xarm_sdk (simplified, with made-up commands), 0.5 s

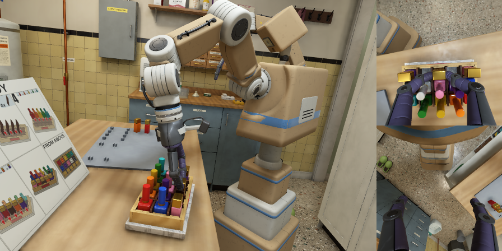R 279 50 1140, 0 0 -100, 0 100 0, 126, tips 0 -74 146, 0 74 147. L -70 681 940, -22 -16 -96, -58 81 0, 22, tips 0 19 146, 0 -20 146. Base. Camera -418 1071 1223, 64 -72 -27, -73 -68 10
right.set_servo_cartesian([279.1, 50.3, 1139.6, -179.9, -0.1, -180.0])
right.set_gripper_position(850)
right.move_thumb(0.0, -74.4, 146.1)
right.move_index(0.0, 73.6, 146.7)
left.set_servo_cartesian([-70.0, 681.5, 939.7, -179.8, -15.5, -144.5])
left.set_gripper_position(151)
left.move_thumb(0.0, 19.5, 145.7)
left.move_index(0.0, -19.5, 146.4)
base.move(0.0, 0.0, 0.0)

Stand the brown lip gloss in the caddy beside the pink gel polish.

right.set_servo_cartesian([279.0, 50.5, 1139.6, -179.9, -0.1, -180.0])
left.set_servo_cartesian([-47.5, 670.5, 980.9, -179.6, -13.6, -149.6])
left.set_gripper_position(195)
left.move_thumb(0.0, 22.5, 145.7)
left.move_index(0.0, -22.6, 146.4)
